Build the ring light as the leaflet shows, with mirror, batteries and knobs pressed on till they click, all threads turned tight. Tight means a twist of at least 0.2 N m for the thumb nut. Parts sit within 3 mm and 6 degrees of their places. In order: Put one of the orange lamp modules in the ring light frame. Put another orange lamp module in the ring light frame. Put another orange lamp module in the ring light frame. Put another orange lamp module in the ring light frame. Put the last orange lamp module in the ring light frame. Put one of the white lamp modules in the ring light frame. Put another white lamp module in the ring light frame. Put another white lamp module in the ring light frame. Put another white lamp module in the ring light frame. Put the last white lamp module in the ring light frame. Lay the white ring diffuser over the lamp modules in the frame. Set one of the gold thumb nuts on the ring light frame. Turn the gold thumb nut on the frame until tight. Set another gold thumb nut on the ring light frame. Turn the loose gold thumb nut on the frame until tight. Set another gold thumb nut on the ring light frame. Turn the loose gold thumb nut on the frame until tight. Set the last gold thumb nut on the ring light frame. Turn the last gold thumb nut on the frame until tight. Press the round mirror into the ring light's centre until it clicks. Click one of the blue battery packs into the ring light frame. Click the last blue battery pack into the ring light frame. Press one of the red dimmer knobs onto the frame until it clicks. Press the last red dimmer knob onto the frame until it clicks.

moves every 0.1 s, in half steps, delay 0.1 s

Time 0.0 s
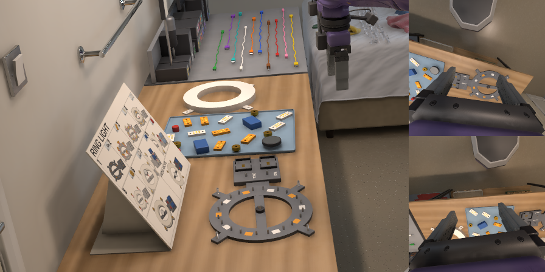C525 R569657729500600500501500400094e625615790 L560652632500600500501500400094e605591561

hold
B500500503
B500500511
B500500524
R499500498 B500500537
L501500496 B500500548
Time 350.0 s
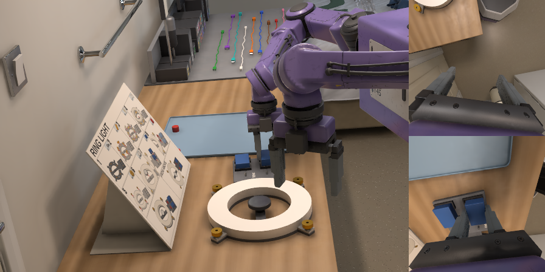C525 R516712659499599488600501494037e555641738 L523652508500600500587500451094e605601490

R499502503
R497502505
R499504504
R502504506
hold
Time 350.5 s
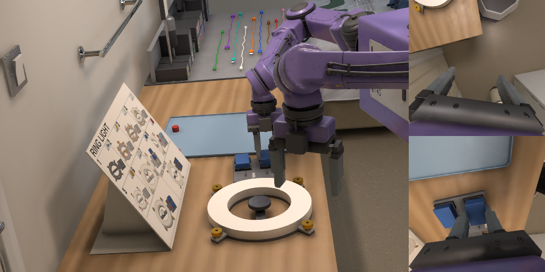C525 R516712659498599488600501494037e555641739 L523652508500600500587500451094e605601490

R504504505
R506504504
R508504504
hold
R504502499
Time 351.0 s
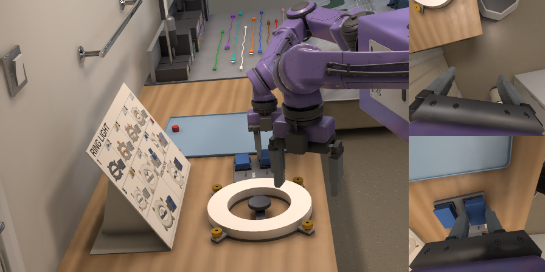C525 R516711659498599488600502494037e556641739 L523652508500600500587500451094e605601490

R502502499501500497500
R501504497501502497500
R499502498
R497502497500504500500
hold
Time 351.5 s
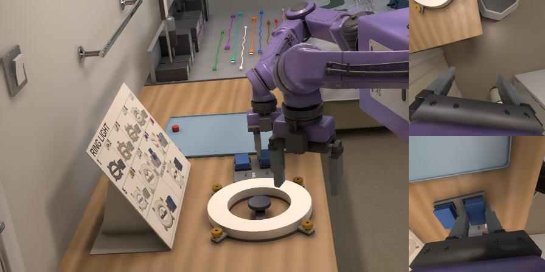C525 R516712659498599489600501493037e555641739 L523652508500600500587500451094e605601490

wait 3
R501502497
R501502496
R500502494
R498502494
R497500497
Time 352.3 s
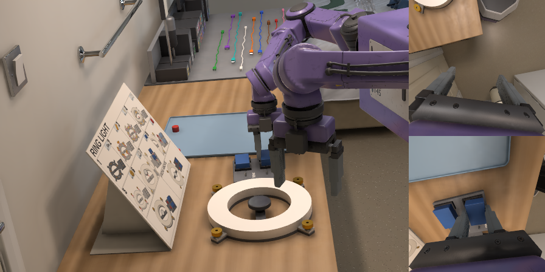C525 R516712659498599489600501492037e555641738 L523652508500600500587500451094e605601490

R496500495
R494502496
R494502496
R492502496
R492500496
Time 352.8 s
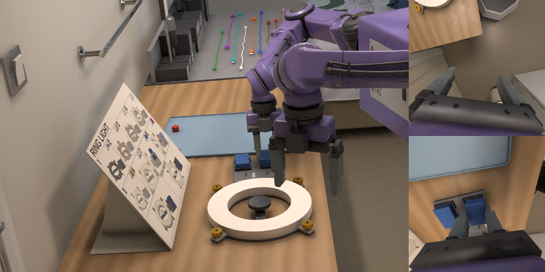C525 R515711659499599488600500492037e554642738 L523652508500600500587500451094e605601490

R492500496
R495500497
R496502499500500500500
R498502501
R499502503500498500500
R501498502
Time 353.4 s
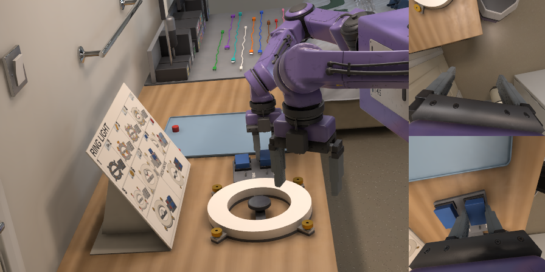C525 R515712659499599489600500492037e554642738 L523652508500600500587500451094e605601490

R501496504500498500500
R503498503500498500500
R503500501
R503504501
hold
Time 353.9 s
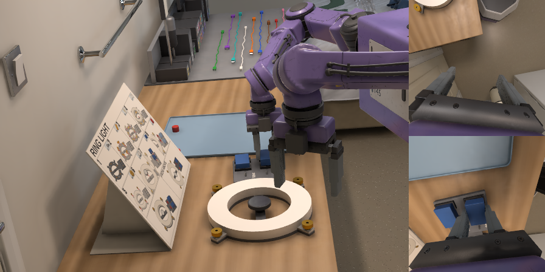C525 R515711659499599488600500494037e555641738 L523652508500600500587500451094e605601490

R501506502
hold
R501504502
R499502503
R499504504
R500504506
R499504509
hold
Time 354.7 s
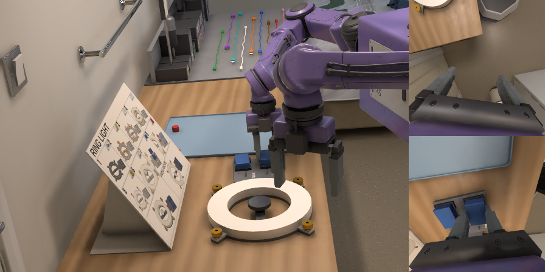C525 R515712659499599488600500494037e555641739 L523652508500600500587500451094e605601490

hold
R500504506
R499504503
R499504503500500500500
R500502500
R499498498
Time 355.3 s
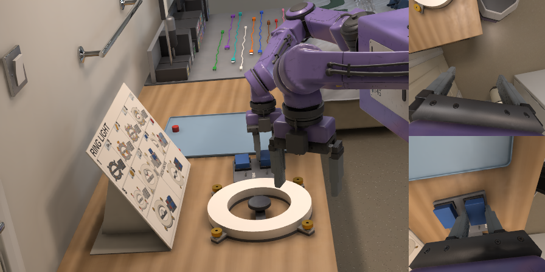C525 R515712659499599488600500494037e555641738 L523652508500600500587500451094e605601490

R499496498
R501496497
R501500496
R501502496
R501504496
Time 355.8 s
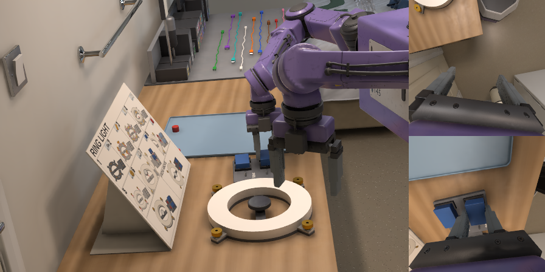C525 R515711659499599488600500493037e554641738 L523652508500600500587500451094e605601490

hold
R501504497
hold
R502502499
R504502499
R506502498
R506504500
R508504499
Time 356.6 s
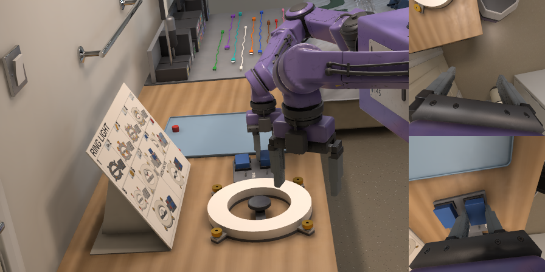C525 R515712659498599488600501493037e555641738 L523652508500600500587500451094e605601490

R511502501
R513504500
hold
R511502501
R506498500499498496500
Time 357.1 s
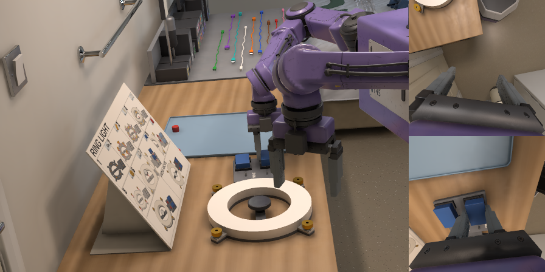C525 R516712659498599488600501494037e555641739 L523652508500600500587500451094e605601490

R502498499499496498500
R496498499
R493500498
R496502499
R498504501
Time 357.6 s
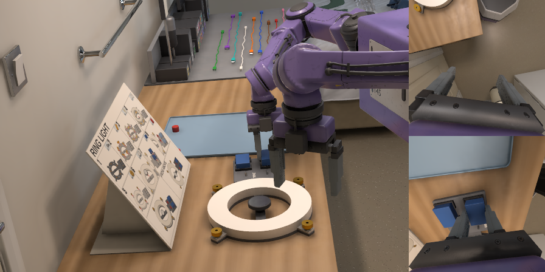C525 R516711659499599488600500496037e555641739 L523652508500600500587500451094e605601490

hold
R500504500
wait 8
R502502499
R501502497
R503502495
hold
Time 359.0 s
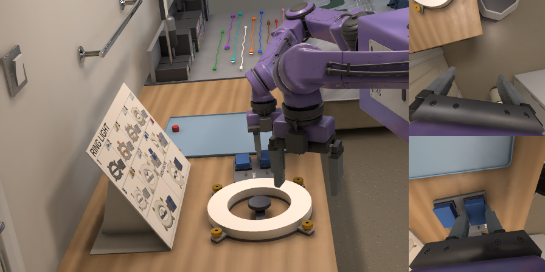C525 R516712659499599488600501496037e555641739 L523652508500600500587500451094e605601490

R504502494
R504502492
R505502488
R504500486
hold
